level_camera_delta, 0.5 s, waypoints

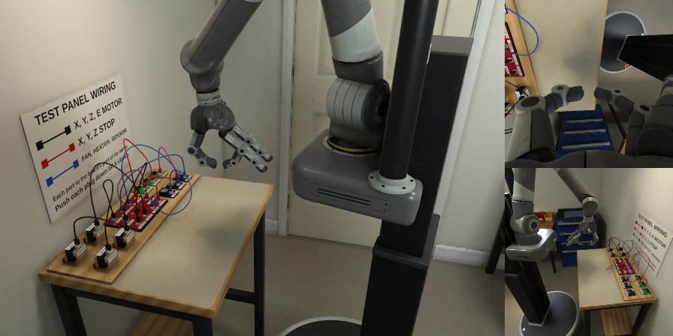R -90 473 942, 10 99 -3, 96 -11 -27, 16, tips 0 -21 158, 30 125 157, 0 19 160, -30 124 157. Base. Camera 694, 0 45 89, 100 1 0

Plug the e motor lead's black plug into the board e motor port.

done
